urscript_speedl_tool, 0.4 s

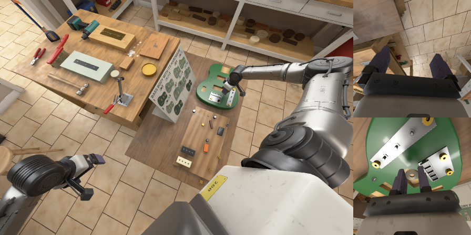R 351 718 464, -1 100 0, -75 -1 -66, 27. L -338 493 -31, 0 100 0, -75 0 -66, 94. Base. Camera 807, 0 94 34, 100 0 0

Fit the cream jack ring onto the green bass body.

speedl(in_tool([-0.052, -0.240, 0.007, 0.00, 0.02, -0.08]), a=5) # right
rq_move(255) # right
speedl(in_tool([0.000, 0.000, 0.000, 0.00, 0.00, 0.00]), a=5) # left
rq_move(0) # left
set_base([0.000, 0.000, 0.000])
